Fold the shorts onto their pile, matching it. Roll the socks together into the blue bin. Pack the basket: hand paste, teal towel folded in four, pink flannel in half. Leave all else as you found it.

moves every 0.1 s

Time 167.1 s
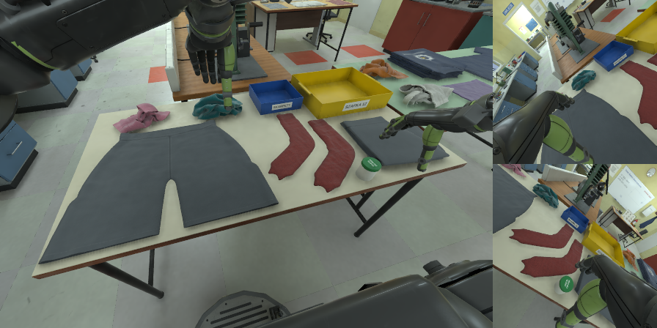C548 R593584338500600499473501596096t515488623i521606624m504606625r487607622l472604602e616590265 L483548346499600500527500404096t515512623i521394624m504394625r487393622l472396602e423522291 E485548

B519508550
B523510559
B526511567
B528512572
B529513575
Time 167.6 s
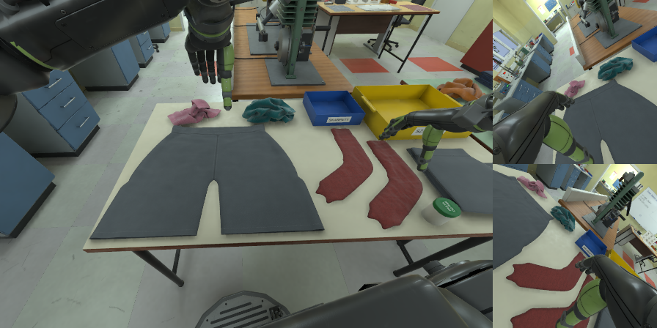C548 R593584337500600499473501596096t515488623i521606624m504606625r487607622l472604602e618589262 L483549346499600500527500404096t515512623i521394624m504394625r487393622l472396602e425521291 E485548

B528513574
B527513574
B526512570
B524511563
B520509553
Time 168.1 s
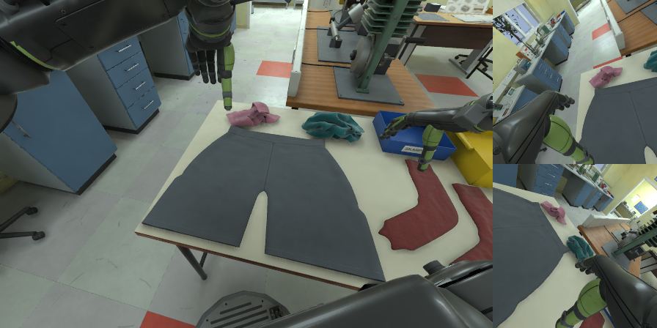C548 R593584337501600499473501596096t515488623i521606624m504606625r487607622l472604602e618589262 L483549346500600500527500404096t515512623i521394624m504394625r487393622l472396602e425521290 E485548

B516507543
B512504532
B507502519
hold
hold
